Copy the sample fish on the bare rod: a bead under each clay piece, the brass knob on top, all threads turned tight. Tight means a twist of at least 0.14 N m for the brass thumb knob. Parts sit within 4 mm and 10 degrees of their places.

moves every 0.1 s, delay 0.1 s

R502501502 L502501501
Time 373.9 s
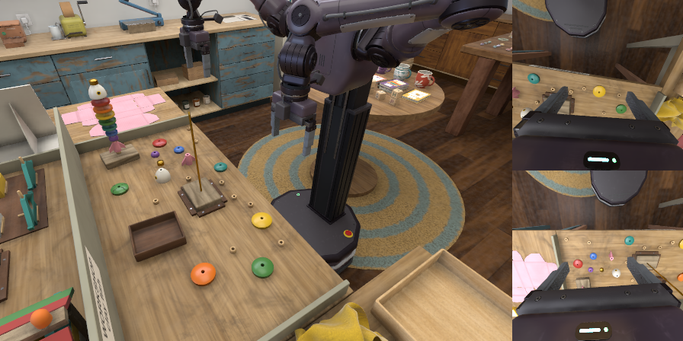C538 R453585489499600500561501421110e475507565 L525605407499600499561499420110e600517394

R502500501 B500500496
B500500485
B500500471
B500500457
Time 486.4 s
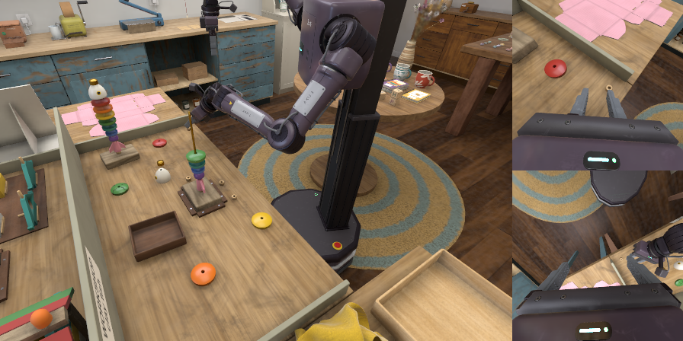C538 R458585554500600501513501401110e513507610 L431648514434571525537501593034e525611434

L492506515
L498503505
hold
hold
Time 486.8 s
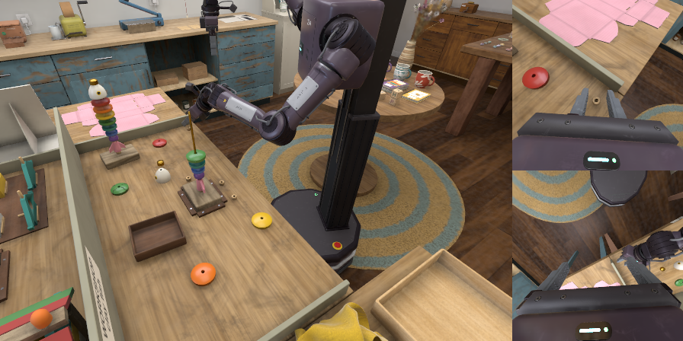C538 R458585554500600501513501401110e513507610 L426650522435571527538500592034e521609441

L500501501
hold
L500502501
L501508501
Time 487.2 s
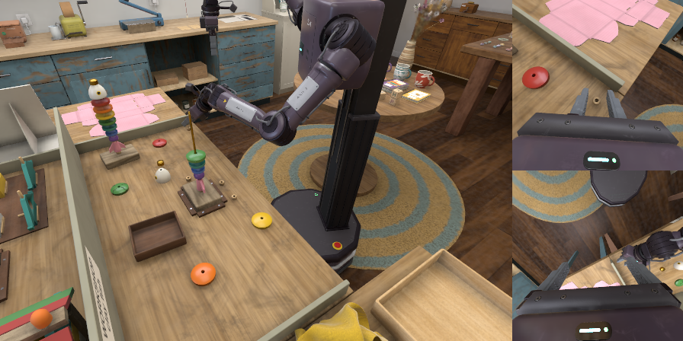C538 R458585554500600501513501401110e513507610 L426651521435571527538500593034e521609441

L501515501
L501516501
L501513501
hold
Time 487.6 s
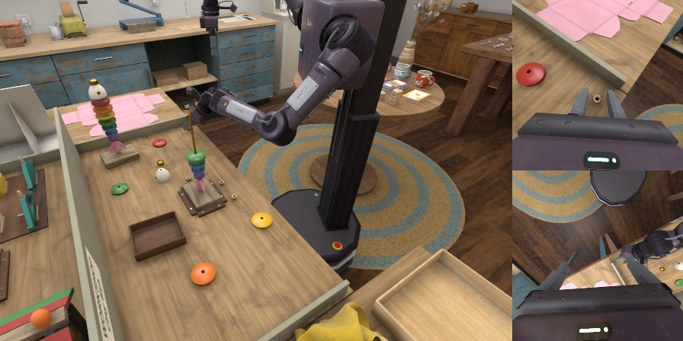C538 R458585554500600501513501401110e513508610 L426655521435571527538500593034e521609441

hold
L501501501500500500479
hold
hold
hold
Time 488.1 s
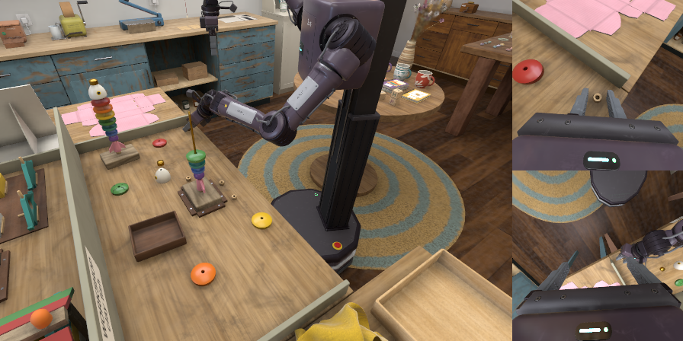C538 R458585554500600501513501401110e513507610 L426657521435571527538500593034e521610441

hold
hold
hold
L501500501500500501496
hold
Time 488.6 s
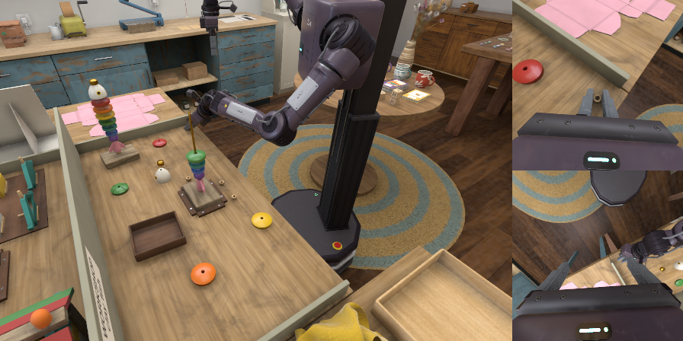C538 R458585554500600501513501401110e513507610 L426657521435571527538500593016e521610441

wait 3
L500501501
hold
hold
L501499501
L501488500
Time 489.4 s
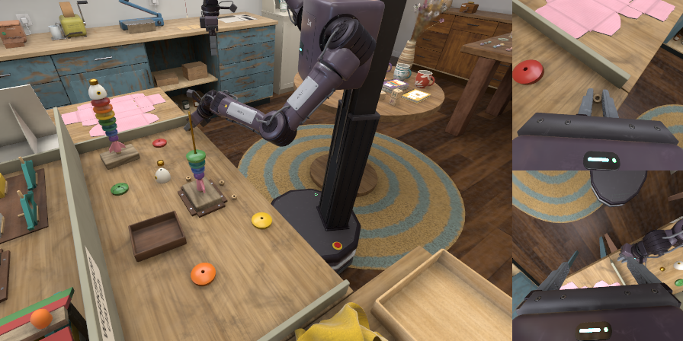C538 R458585554500600501513501401110e513507610 L426657521434570527538500593016e521609441

L501475498
L504464489e505502490
L507459478500499499500
L510462468500498499500
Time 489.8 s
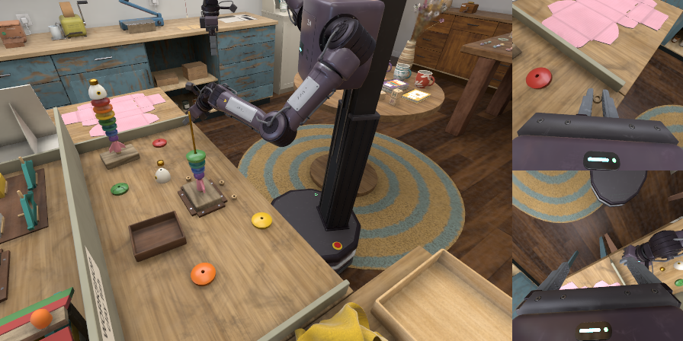C538 R458585555500600501513501401110e513508610 L427647519434570527538500593016e522609439

L512467461499498500500
L513470457499498500500
L513470457500497500500e517506487
L513470458500497500500e514506493
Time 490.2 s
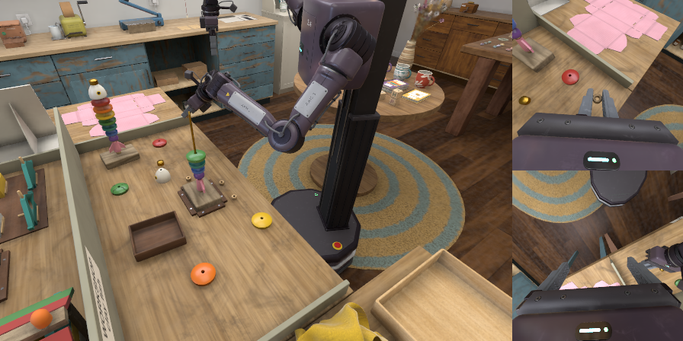C538 R458585554500600501513501401110e513508610 L432631502434570525535500594016e528611431

L513471458499497499500
L513470458
L513470458500498499500e495483474
L513470458500497500500e494465449
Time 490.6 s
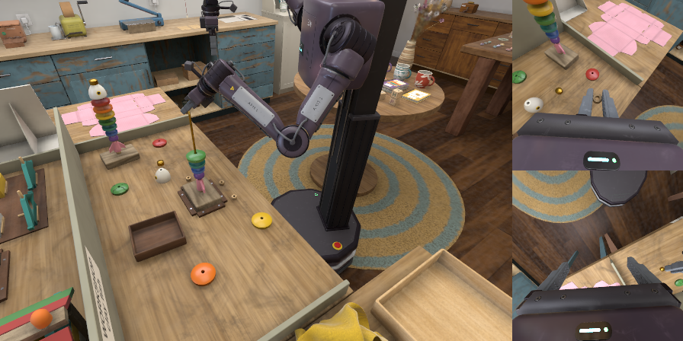C538 R458585554500600501513501401110e513508610 L437617484433570523532500595016e531613430

L513469457e500451436
L514469458500498499500e509449439
L514468458500498499500e517451448
L514469459500498499500e525454454
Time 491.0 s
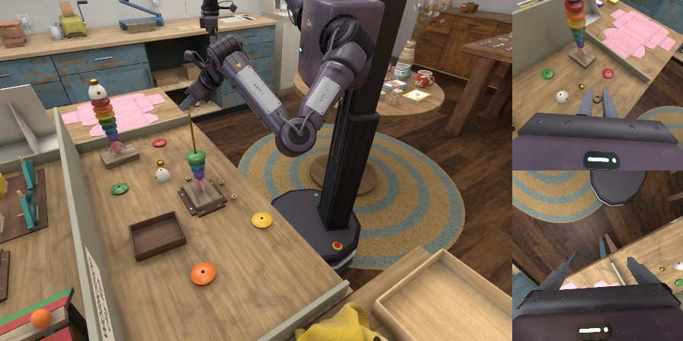C538 R458585554500600501513501401110e513508610 L443604464431570520528500596016e531595407

L514468460500498499500e531454459
L513468460500498500500e537454464
L513469459500498500500e540455471
L513470458500498500500e545458476
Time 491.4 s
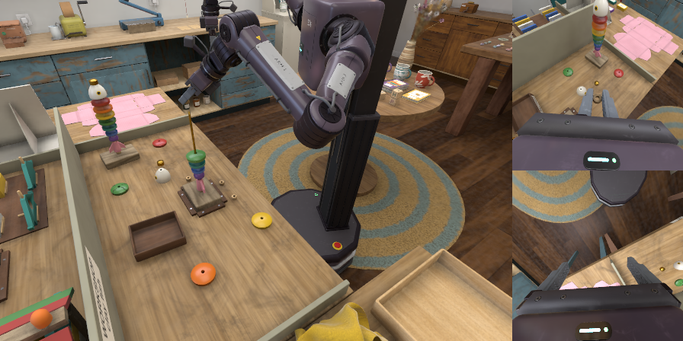C538 R458585554500600501513501401110e513508610 L449590445431570518525500597016e542574390

L513473458500498500500e545462483
L514484458500498500500e546472489
L513494459
L511503466
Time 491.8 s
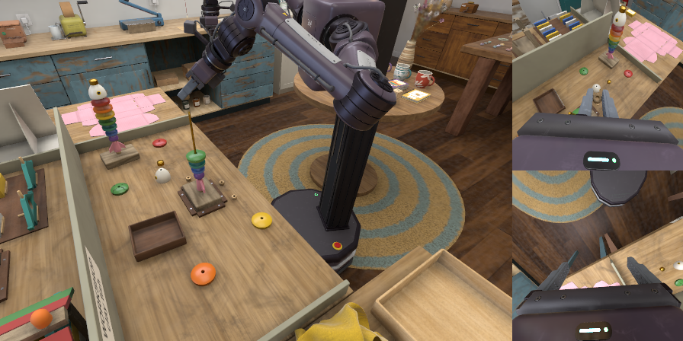C538 R458585554500600501513501401110e513508610 L455579426431570516522500598016e560559382

L508506475
L505505488
hold
hold
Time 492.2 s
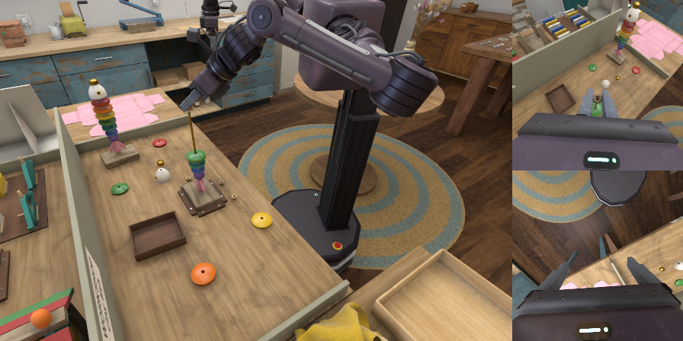C538 R458585554500600501513501401110e513508610 L458581414431570516522500598016e573552382

hold
hold
hold
L501499503
hold
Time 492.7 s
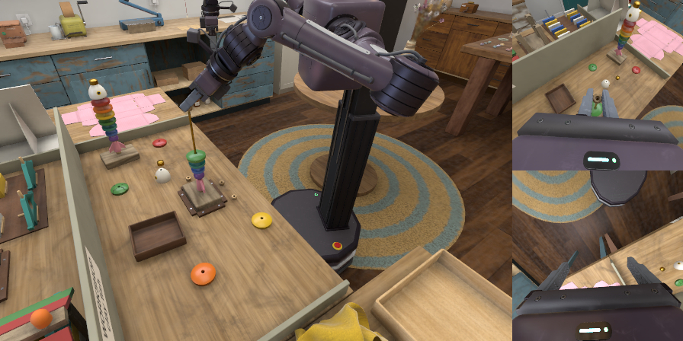C538 R458585554500600501513501401110e513508610 L458581414431570515522500598016e574552382

L501500503
hold
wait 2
L501502502
L501505502
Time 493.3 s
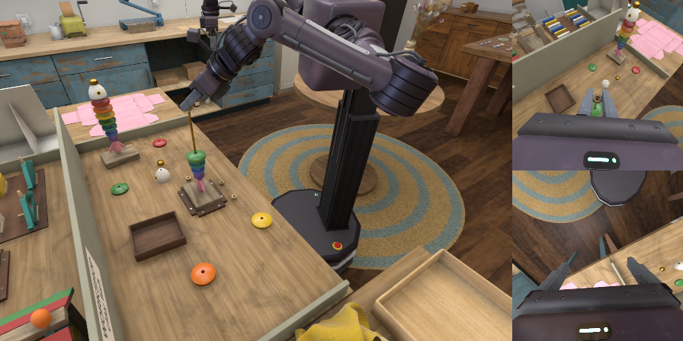C538 R458585554500600501513501401110e513508610 L458581414431570515522500598016e573552382

L501508502
L501511502
L501521503
L501532502
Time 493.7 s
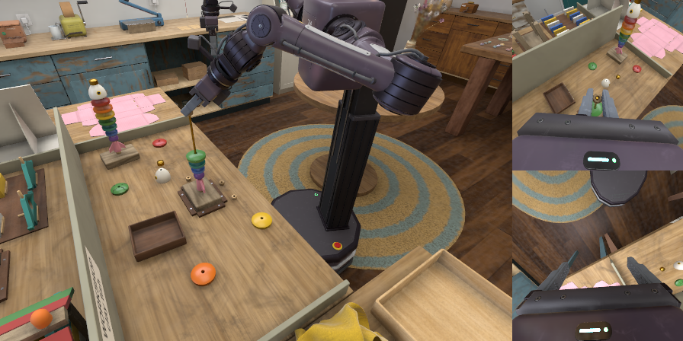C538 R458585554500600501513501401110e513508610 L458585414431570515522500598016e575552382

L501542502
L501548502
L501545502
L501536501
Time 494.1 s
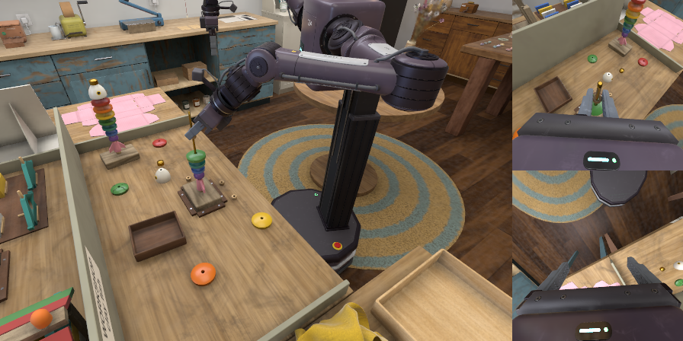C538 R458585554500600501513501401110e513508610 L458604414431571515522500598016e578550382

L501525501
L502515502500499500512
L502507502
L501501502500500500500
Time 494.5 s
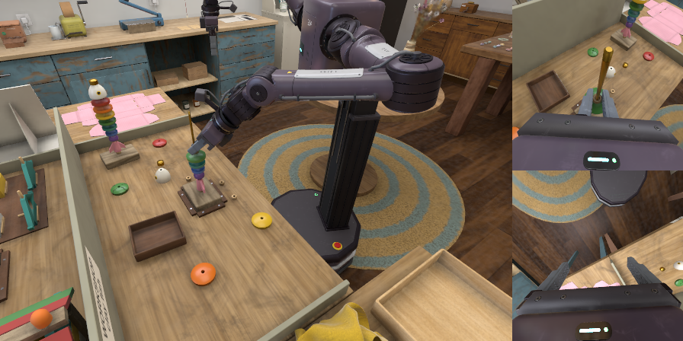C538 R458585554500600501513501401110e513508610 L458614414431571515521500598016e577551382

hold
hold
hold
hold
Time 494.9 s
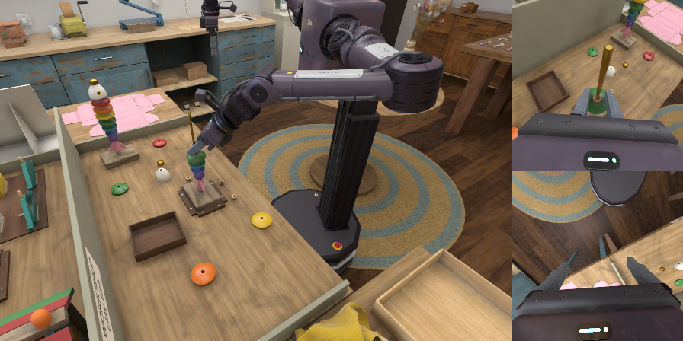C538 R458585554500600501513501401110e513508610 L458614414431571515521500598028e577551382

hold
L510496500
L522492497
L534488493
L542489490500500500540
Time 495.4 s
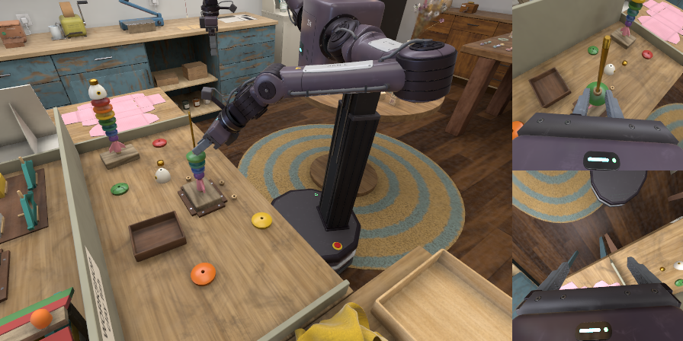C538 R458585554500600501513501401110e513508610 L464612413431571515521500598028e581546383

L542501487500500500540
L538517485500500500540
L532529483500501500540
L527536481500501500538
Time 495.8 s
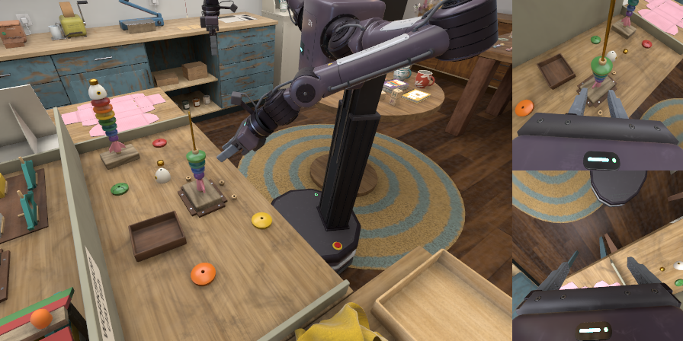C538 R459585555500600501513501401110e513508610 L481615407431571515521500598045e596529391

L526538481
L526538483
L526537483
L526538484
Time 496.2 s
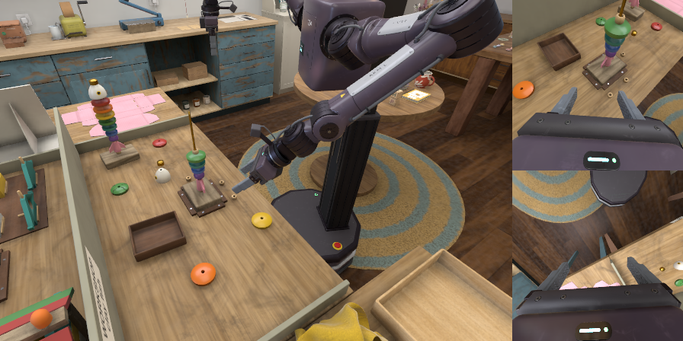C538 R458585554500600501513501401110e513508610 L492631398431571516522500598076e596527392

L526538483e490519490
L524536484
L519528488
L514519492
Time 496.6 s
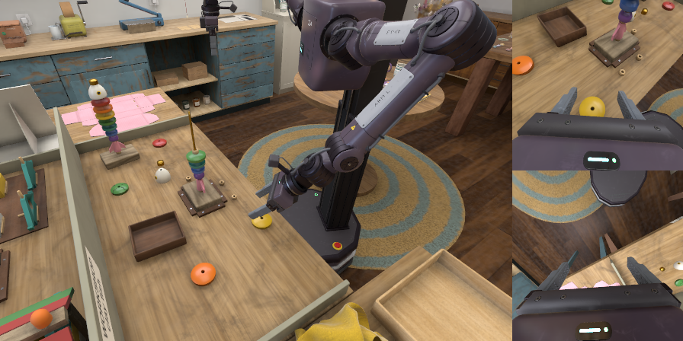C538 R458585554500600501513501401110e513508610 L503647391431571516522500598076e593532389

L508510497
hold
hold
hold
hold
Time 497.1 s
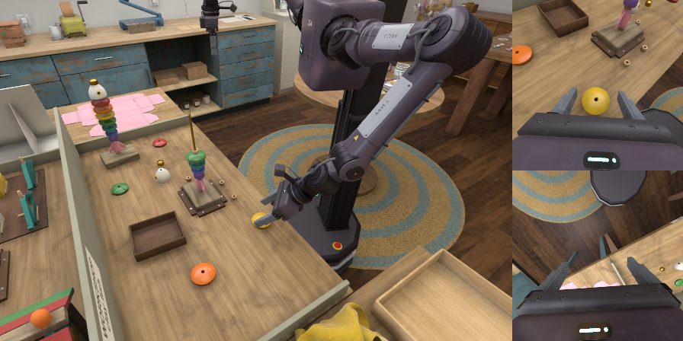C538 R458585554500600501513501401110e513508610 L506651389431571516522500598076e592534388

hold
L500500500
hold
L501500501
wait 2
L501508501
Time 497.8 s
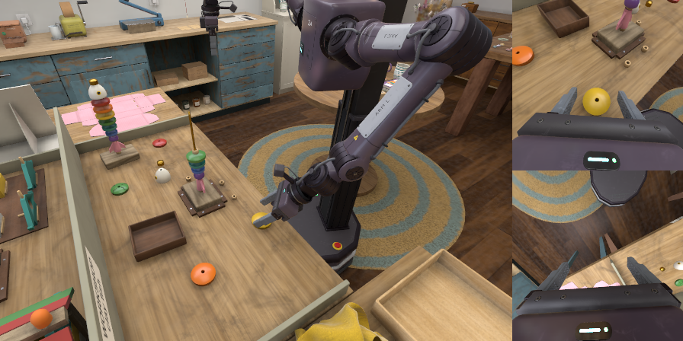C538 R458585554500600501513501401110e513508610 L505651389431571516522500598076e592534388

L501515501
L501516502
L501512502
L502506502
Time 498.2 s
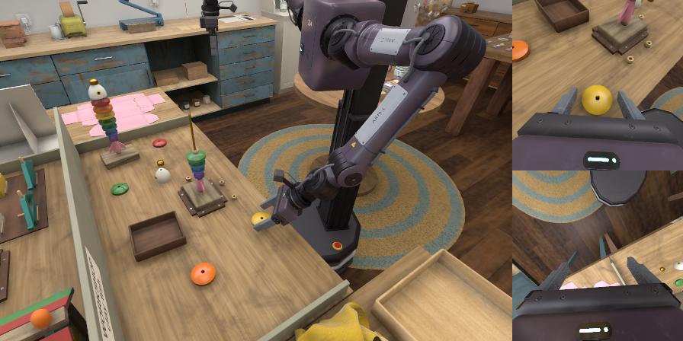C538 R458585554500600501513501401110e513508610 L505656389431571516522500598076e589538386

L502502502
hold
L501500501500500500478
hold
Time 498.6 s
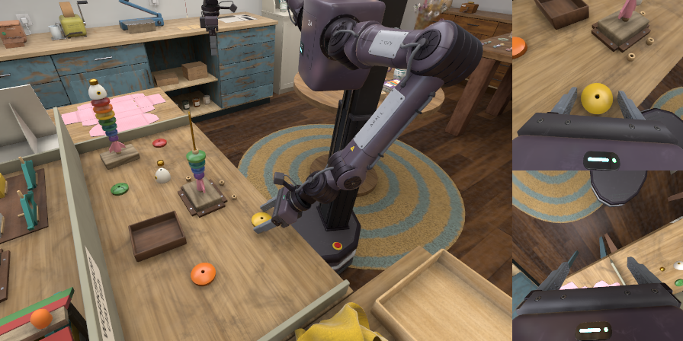C538 R458585554500600501513501401110e513508610 L505657389431571516522500598076e589539386

hold
hold
hold
hold
hold
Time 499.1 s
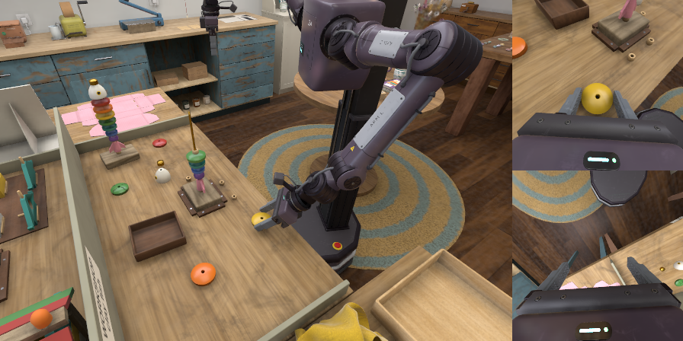C538 R458585554500600501513501401110e513508610 L505657389431571516522500598059e589539386

hold
L501500502500500500494
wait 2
L501488501
L500474501
L496461504
L491454508
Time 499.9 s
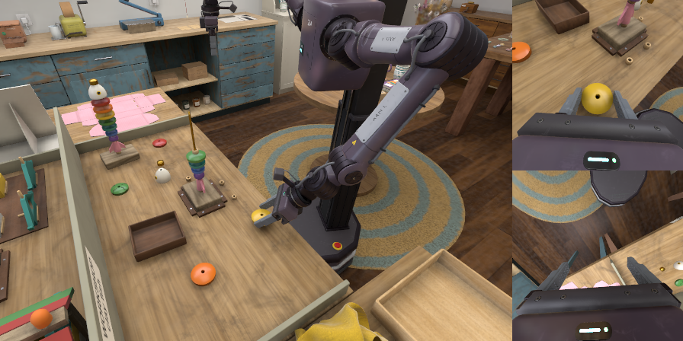C538 R458585554500600501513501401110e513508610 L505652389431571516522500598059e591535387

L484452511e514484511
L479454513
L478455514
L478456514
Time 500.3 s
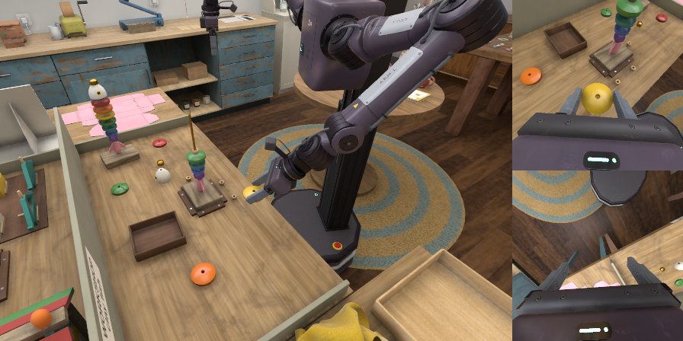C538 R458585555500600501513501401110e513508610 L498631393431571515522500598059e598525394

L477456514
L477455514
L477455515
L477455514
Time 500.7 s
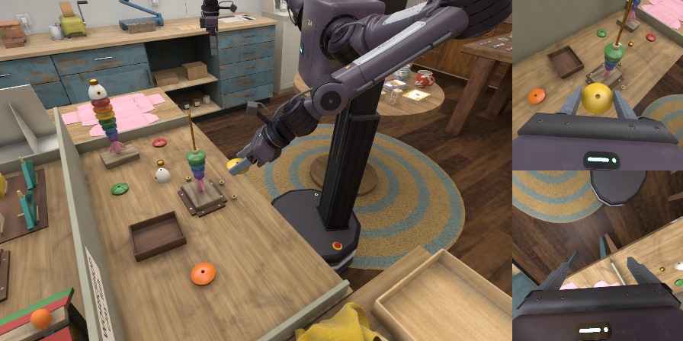C538 R458585554500600501513501401110e513508610 L488612398431571516522500598059e601521397

L477455514e492508491
L477455515
L476456516
L474459517
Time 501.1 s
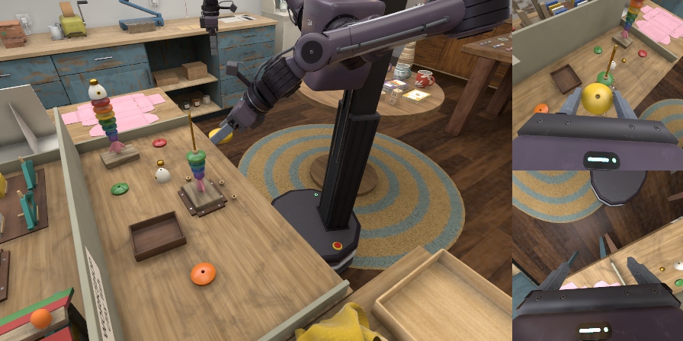C538 R458585554500600501513501401110e513508610 L477592404431571515521500598059e600522396

L470471519
L467486520
L471498518
L479504514
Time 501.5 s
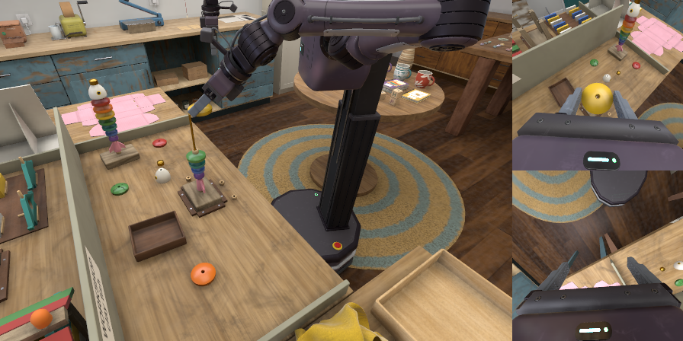C538 R458585555500600501513501401110e513508610 L464580411431571516522500598059e587526389

L490502508
L498499504
hold
hold
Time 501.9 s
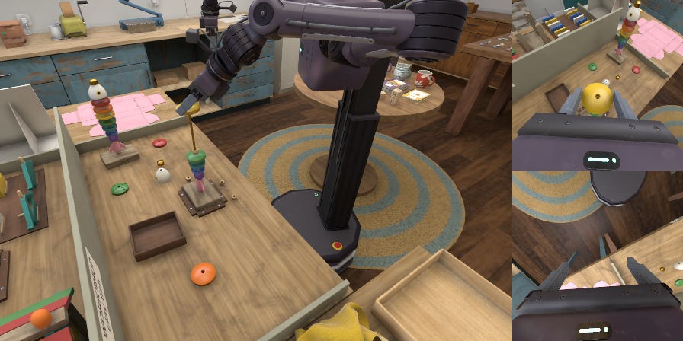C538 R458585554500600501513501401110e513508610 L458581414431571516521499598059e580529386

hold
hold
L502502502
L502505503
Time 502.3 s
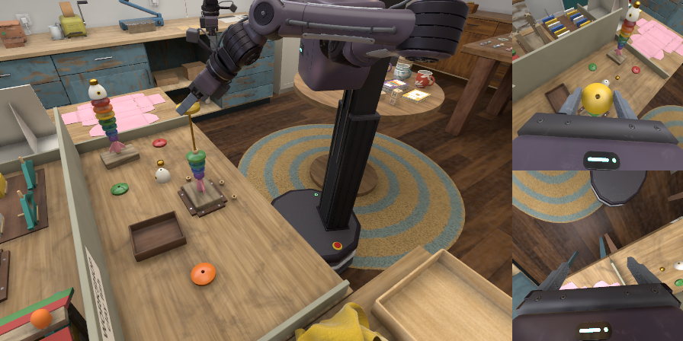C538 R458585554500600501513501401110e513508610 L458581414431571516522500598059e580529386

L502508503
L501512502
L501520502
L501531501
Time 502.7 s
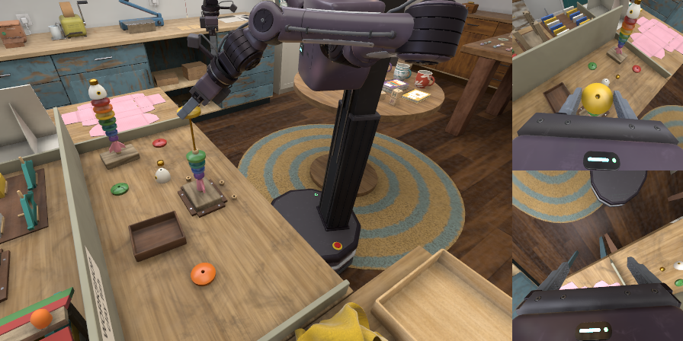C538 R458585554500600501513501401110e513508610 L458584414431571516522500598059e579530386

L501540501
L502545502
L502542502
L502533501
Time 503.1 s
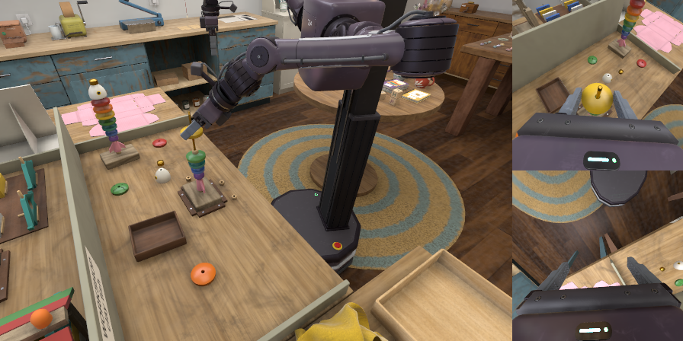C538 R458585554500600501513501401110e513508610 L458601414431571516522499598059e577536384

L502523501
L502514502499500500512
L502506502
hold
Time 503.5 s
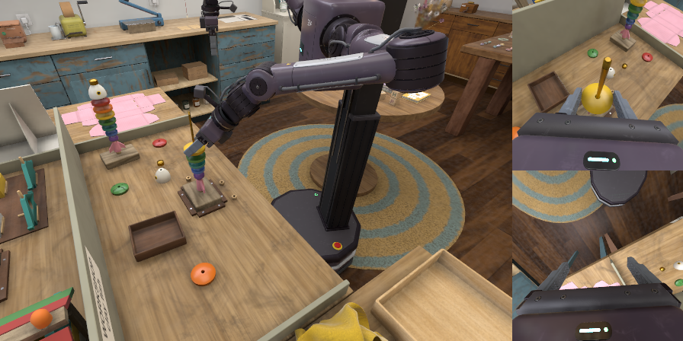C538 R458585554500600501513501401110e513508610 L458612414431571515522500598059e576542383

hold
hold
hold
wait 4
L513492500
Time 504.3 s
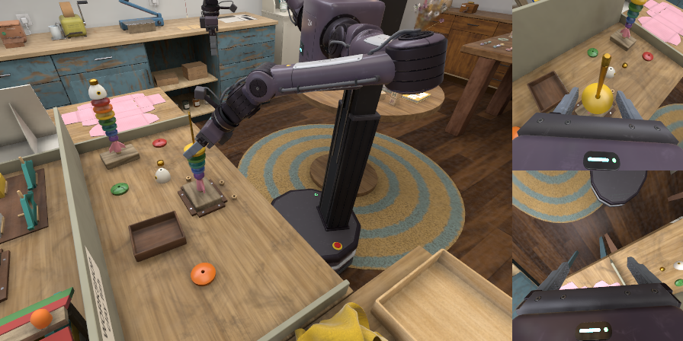C538 R458585554500600501513501401110e513508610 L458613414431571515522500598071e576542383

L524486497500499500463
L533492495500496501500
L537507496500492501500
L529527497500487500500
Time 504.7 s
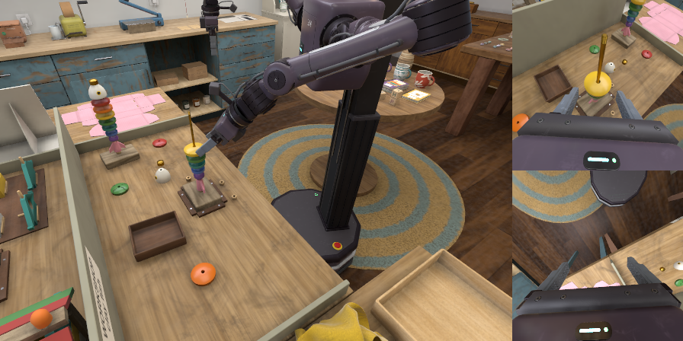C538 R458585555500600501513501401110e513508611 L469610412430571512517500598070e582526388

L519545499500484500500
L515554501500483500500
L515553501500483500500
L516551502500484500500
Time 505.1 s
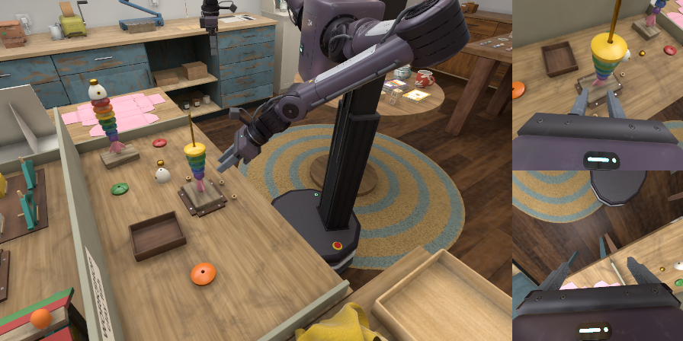C538 R458585554500600501513501401110e513508610 L477629412429570495493500600034e581530386

L516549503500484500500
L514540502499487500500
L510529501499491500500
L505515501500495500500
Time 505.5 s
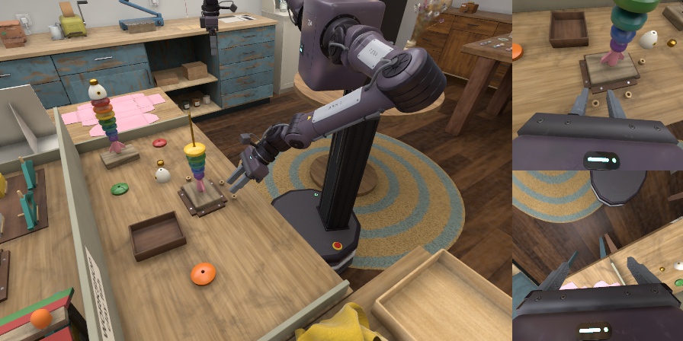C538 R458585554500600501513501401110e513508610 L483648412432571480472500596034e576550382

hold
L501500502
hold
L501502501
L501508501
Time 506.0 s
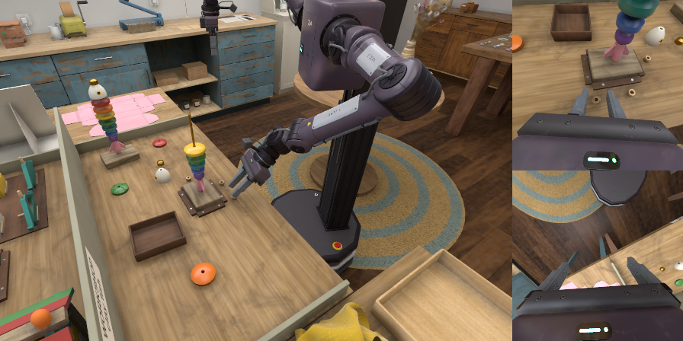C538 R458585554500600501513501401110e513508610 L484650412433571479469500595034e576554382

L501515501
L501515502
L501512502
L502508502
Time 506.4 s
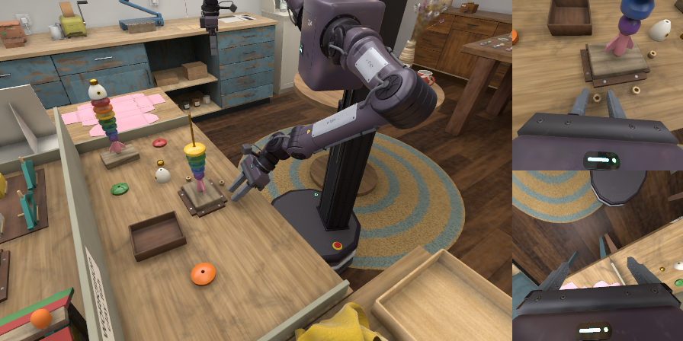C538 R458585554500600501513501401110e513508610 L484656412433571479469500595034e576559382

hold
hold
L501500502500500500479
hold
hold
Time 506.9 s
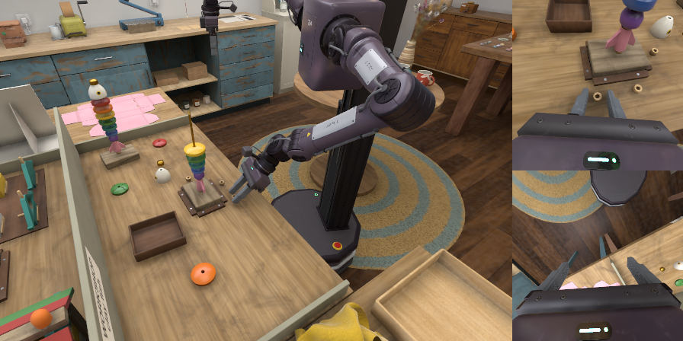C538 R458585554500600501513501401110e513508610 L484657412433571479469500595034e575560382

hold
hold
hold
L501500501499500501495
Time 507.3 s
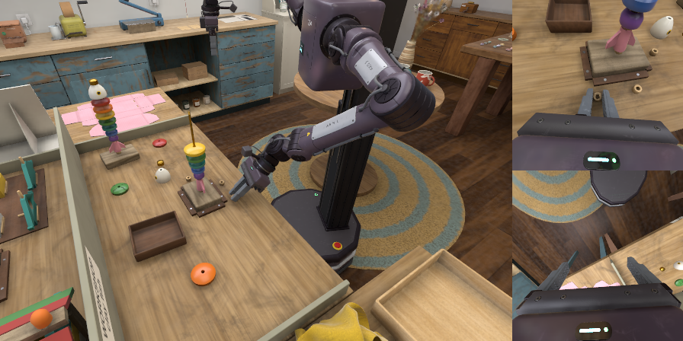C538 R458585554500600501513501401110e513508610 L484657412433571479469500595017e575560382

hold
L501501502
L501501502
hold
